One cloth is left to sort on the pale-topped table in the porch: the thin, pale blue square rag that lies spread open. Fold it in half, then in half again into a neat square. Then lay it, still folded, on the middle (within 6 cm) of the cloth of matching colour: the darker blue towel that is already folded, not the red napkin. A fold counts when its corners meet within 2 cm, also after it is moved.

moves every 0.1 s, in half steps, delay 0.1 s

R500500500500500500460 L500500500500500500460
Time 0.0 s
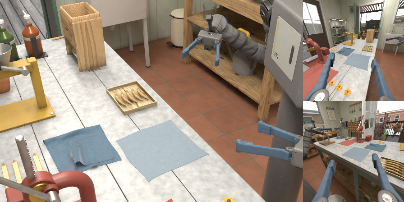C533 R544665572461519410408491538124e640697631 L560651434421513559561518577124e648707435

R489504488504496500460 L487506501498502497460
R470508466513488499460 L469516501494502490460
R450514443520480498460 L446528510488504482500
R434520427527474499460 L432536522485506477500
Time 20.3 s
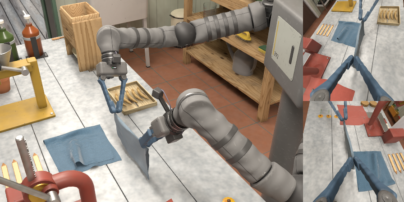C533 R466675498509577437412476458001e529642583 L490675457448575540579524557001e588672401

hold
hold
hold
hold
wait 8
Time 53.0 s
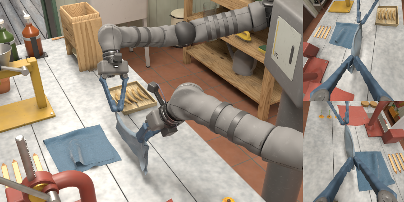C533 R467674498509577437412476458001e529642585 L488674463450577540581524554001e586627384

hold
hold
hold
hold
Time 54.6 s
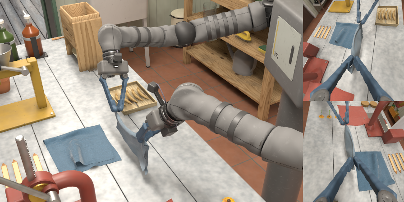C533 R467674498509577437412476458001e529642585 L488674463450577540581524554001e586627384

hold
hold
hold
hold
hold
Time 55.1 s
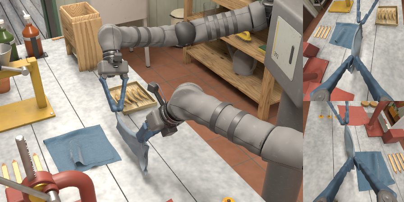C533 R467674498509577437412476458001e529642585 L488674463450577540581524554001e586627384

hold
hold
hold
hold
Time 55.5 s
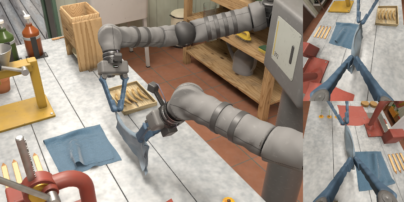C533 R467674498509577437412476458001e529642585 L488674463450577540581524554001e586627384

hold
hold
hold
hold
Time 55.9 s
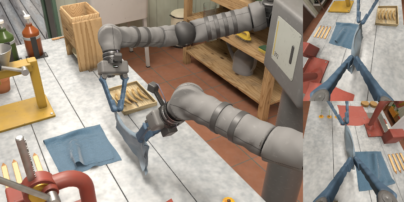C533 R467674498509577437412476458001e529642585 L488674463450577540581524554001e586627384

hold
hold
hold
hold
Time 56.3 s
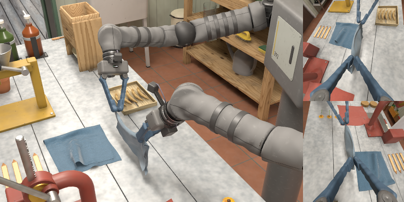C533 R467674498509577437412476458001e529642585 L488674463450577540581524554001e586627384

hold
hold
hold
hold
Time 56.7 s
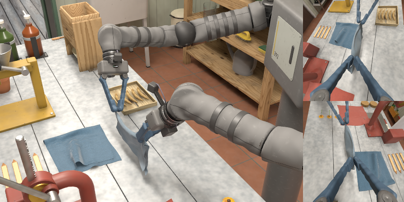C533 R467674498509577437412476458001e529642585 L488674463450577540581524554001e586627384

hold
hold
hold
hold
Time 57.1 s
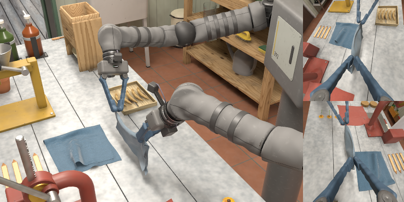C533 R467674498509577437412476458001e529642585 L488674463450577540581524554001e586627384

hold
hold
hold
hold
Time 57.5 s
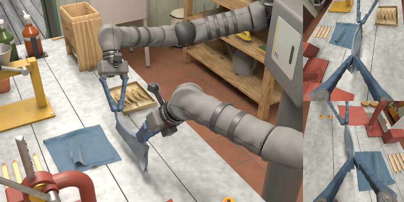C533 R467674498509577437412476458001e529642585 L488674463450577540581524554001e586627384

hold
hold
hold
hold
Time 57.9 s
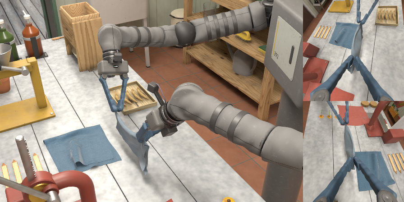C533 R467674498509577437412476458001e529642585 L488674463450577540581524554001e586627384

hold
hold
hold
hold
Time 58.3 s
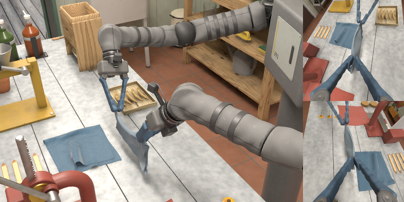C533 R467674498509577437412476458001e529642585 L488674463450577540581524554001e586627384

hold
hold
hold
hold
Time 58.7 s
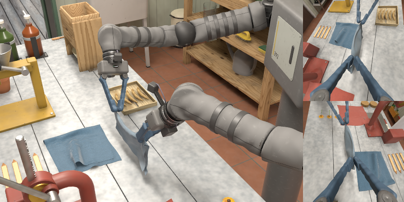C533 R467674498509577437412476458001e529642585 L488674463450577540581524554001e586627384

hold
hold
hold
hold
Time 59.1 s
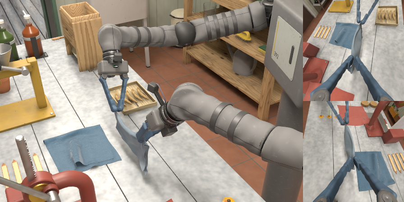C533 R467674498509577437412476458001e529642585 L488674463450577540581524554001e586627384

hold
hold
R517518511 L520518512e507500496
R539536524 L540536523e514506492
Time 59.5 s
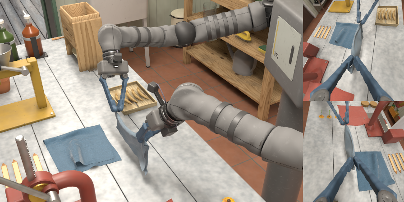C533 R467674498509577437412476458001e529643585 L488674463450577540581524554001e586627384

R564550540e528578574 L565550539
R582554548e539586586 L580554549499500503500
R592556554e545584589 L590556555497500504500
R595556555501498497500 L594558558497500506500
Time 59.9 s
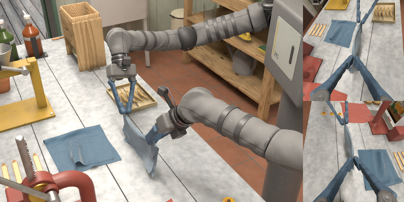C533 R477682504508577437412475459001e535656598 L498682469449577540580525554001e590629382

R590562555 L590564555495500507500
R586568551 L586570551495502507500
R575572545 L575572545495502507500
R564574537501500497500 L565574539495502507500
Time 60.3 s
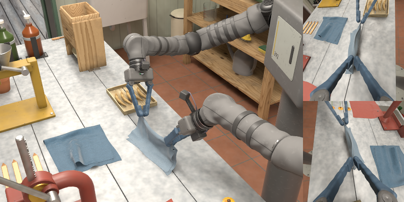C533 R491692513508577437412476458001e544667611 L513693477446576538579530553001e592635382

R551566529 L552566531497500506500
R538558522501500497500e537536525 L539558524498500505500e512564509
R528544517e527528515 L528544517e522572511
R517528509 L517528509499500503500e520558507
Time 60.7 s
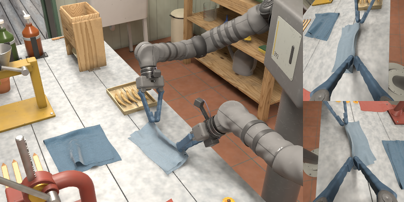C533 R499702517509577437412477458001e550673617 L521703482444574537579533552001e593645384

hold
hold
hold
hold
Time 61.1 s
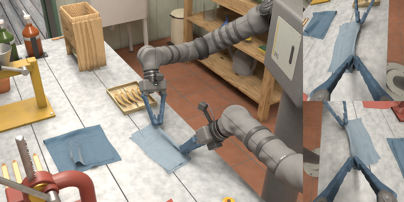C533 R501705518510578438412477458001e551674617 L522706483443574536578534552001e595649384

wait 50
L500500500500500500526
hold
L500498500
hold
hold
hold
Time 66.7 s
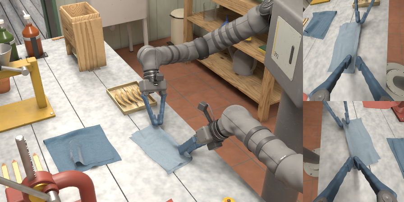C533 R501705518510578438412477458001e551674617 L522706483443574536578534552028e595649384

hold
L500498500
L500494500
L500472500502498499500
L498448501503496496500
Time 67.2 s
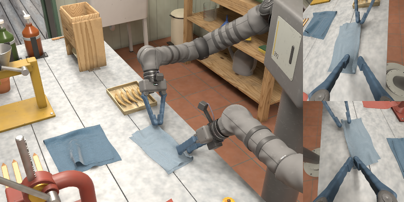C533 R501705518510578438412477458001e551674617 L522704483443574536578534553028e595648384

L487438505508492493500
L476446514510486490500
L446462530515482485500
L416474547517478481500
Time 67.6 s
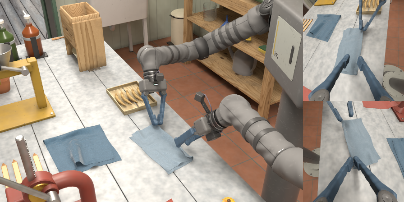C533 R501705518510578438412477458001e551674617 L519696485445575536576527559028e591646385

L392482560517478481500
L384490567517478481500
L384494567517478481500e402514582
L387502565516480484500e413512583
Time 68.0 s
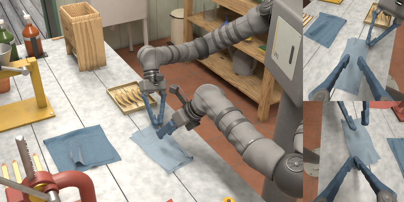C533 R501705518510578438412477458001e551674617 L501694495449577537570513570028e574649397

L392512560515480485500
L400524558514482488500
L410530552512484489500
L423534543510488492500
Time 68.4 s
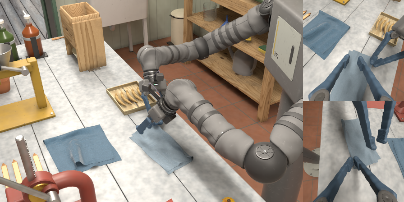C533 R501705518510578438412477458001e551674617 L484696504452579538563501577028e563651410

L448526529506492494500
hold
hold
hold
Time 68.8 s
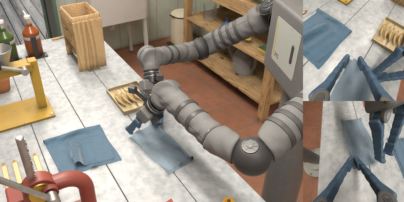C533 R501705518510578438412477458001e551674617 L478699508453579539561497579028e559653416

hold
hold
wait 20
L503514496
L504526495
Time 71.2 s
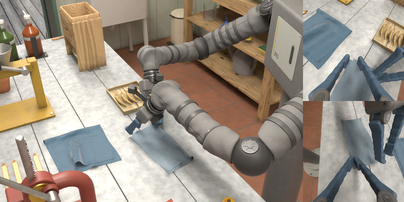C533 R501705518510578438412477458001e551674617 L478700508452579539561498579028e559654416

L504534495
L503534496
L501532497
L502530499
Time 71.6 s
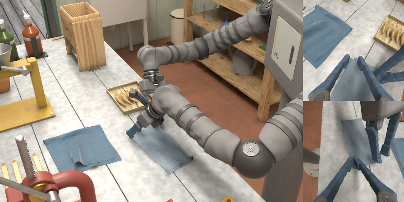C533 R501705518510578438412477458001e551674617 L478705507452579539561498579028e561656416

R498500497
R494502494
R494502494 L500506500
R495502496
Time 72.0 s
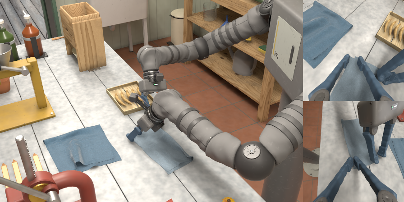C533 R501705518510578438412477458001e551674616 L478707507452579539561498579027e561657416

hold
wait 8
L500504500500500500490
L500504500500500500490
L500506500500500500490
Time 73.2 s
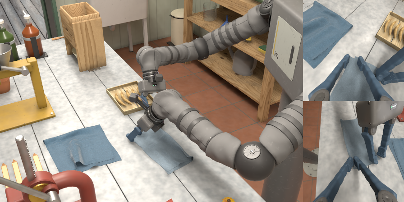C533 R500705517510578438412477458001e551674616 L478707507452579539561498579027e561658416

L500504500500500500490
hold
hold
hold
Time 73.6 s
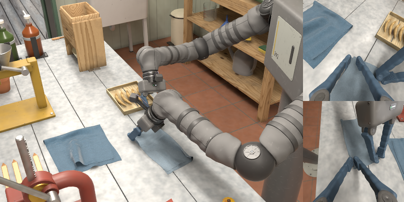C533 R500705517510578438412477458001e551674616 L478707507452579539561497579016e561658416

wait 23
L500504500500500500515
hold
hold
hold
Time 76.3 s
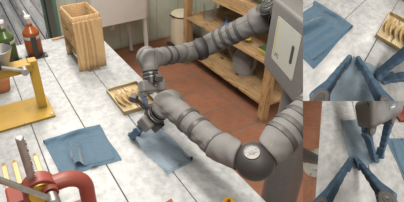C533 R500705517510578438412477458001e550674616 L478707507452578539561497579025e562658416

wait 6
L500500500
L500488500
L495478503498496501500
L482470512497490502500
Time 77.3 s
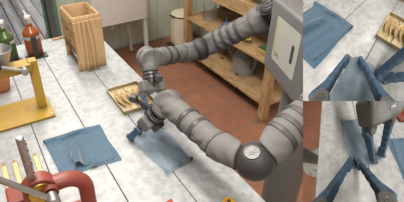C533 R500705517510578438412477458001e551674616 L478707507452579539561497579028e561657416

L476472518497486502500
L480484513497488502500
L490492506
hold
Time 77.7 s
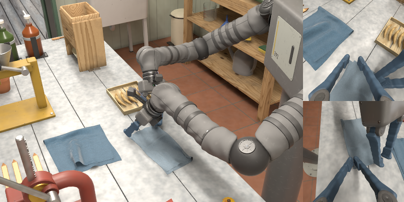C533 R500705517510578438412477458001e550674616 L475703509449579535556499583028e558655420

hold
hold
hold
L496506505500500500490
L495512507
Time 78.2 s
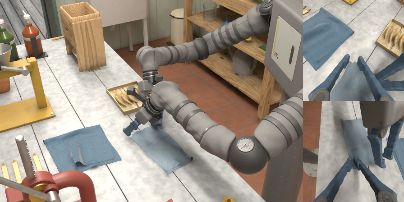C533 R500705517510578438412477458001e551674616 L475703510449579534555500584028e558655420

L496518509
L498520505
L499522503
L500522500
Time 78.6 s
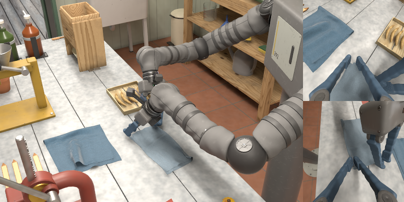C533 R500705517510578438412477458001e551674616 L474706511449579534555500584018e558657421

L500518500
hold
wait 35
L500504500500500500491
hold
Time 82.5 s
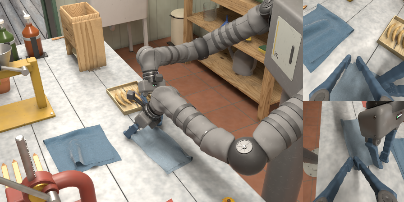C533 R500705517510578438412477458001e551674616 L474707511448579534555500584018e558658422

L500506500
hold
L500504500500500500497
hold
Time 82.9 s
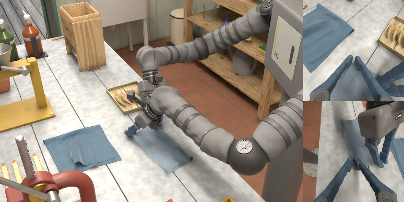C533 R500705517510578438412477458001e551674616 L474708511448579534555500583000e558658422

L500502500500500500508
hold
hold
hold
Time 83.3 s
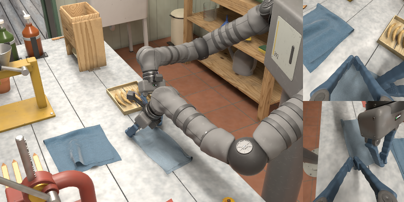C533 R500705517510578438412477458001e551674616 L474708511448578534555500583006e558658422

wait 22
R500488500
R497476499499500503500
R495466498497500504500
R492464498497500506500
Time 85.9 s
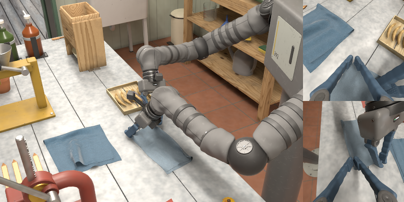C533 R500703517509578437412477458001e550673617 L474708511448578534555500583006e558658422

R490464494495500507500
R490466494495500507500
R491476496495500507500
hold
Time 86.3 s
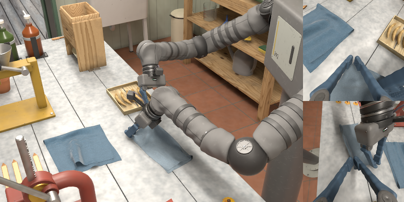C533 R499697516506576436413472459001e549672617 L474708511448578534555500583006e558658422

hold
R500498500500500500500
R500500500
hold
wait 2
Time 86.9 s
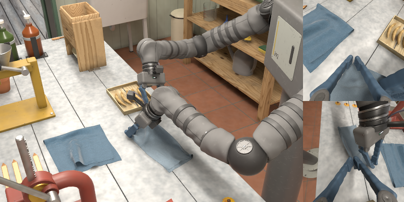C533 R498696516505576435414471459001e549672617 L474708511448578534555500583006e558658422

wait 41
L500504500499500498512
hold
hold
L500504500500500500500
hold
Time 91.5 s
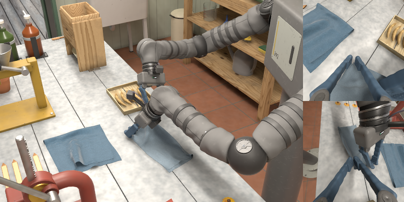C533 R498696516505576435414471459001e549672617 L474707511449579534555500583018e558658422

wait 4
L500498500
L500488500
L500482500500506500500
L497478499500514500500
